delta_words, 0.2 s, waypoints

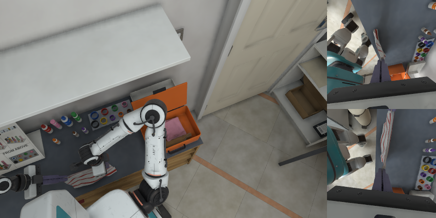R -283 1062 171, 1 100 0, -30 0 95, 2. L -478 1063 111, 55 82 17, -27 -2 96, 2. Base. Camera 1281, 0 91 40, 100 1 0

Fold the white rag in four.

R left 10 down 10 away 20 ccw 2 open 1 L left 10 down 10 away 20 tipaway 0 open 1 B500500500
